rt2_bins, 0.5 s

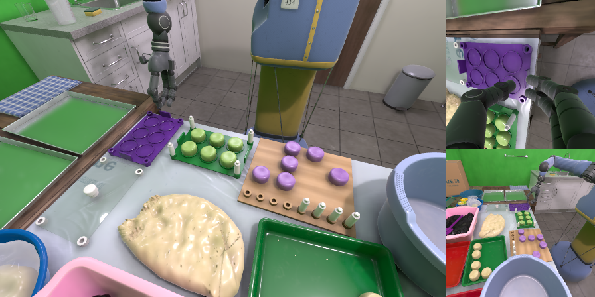R 532 -460 80, 34 -3 -94, -94 8 -34, 18, tips 0 -21 176, 15 20 178, -15 19 178. Camera 1119 -45 520, -66 -20 -72, -27 96 -2

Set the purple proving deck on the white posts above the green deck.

0 127 127 127 128 128 128 225 128 128 128 128 128 128 128 128 128
